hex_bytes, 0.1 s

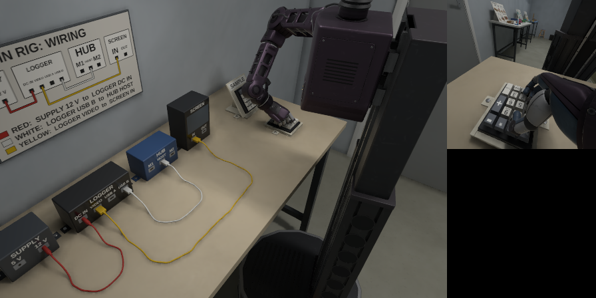R 246 696 1051, 33 85 41, 77 1 -64, 24, tips 13 14 91, 13 64 91, 5 36 62, -8 33 55, -18 33 50. Base. Camera 730, 0 63 78, 100 0 0

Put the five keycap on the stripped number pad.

8007D37F38497FC82FC1980982480080B7E67FD800800800800800800800800800800800800
